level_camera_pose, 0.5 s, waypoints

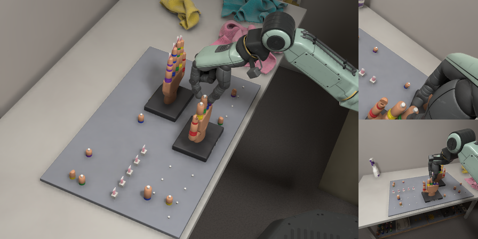R 167 971 1118, -5 100 -2, -92 -4 40, 4, tips 19 40 148, 21 71 150, 8 54 76, -14 51 67. Base. Camera 1154, 7 69 72, 99 -10 0
R542743529495600498408496540004t500500500i500500500m500500500r500500500 B500500500

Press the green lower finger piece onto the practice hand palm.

R542746530495600498408496540000t501512496i502487496r500499501
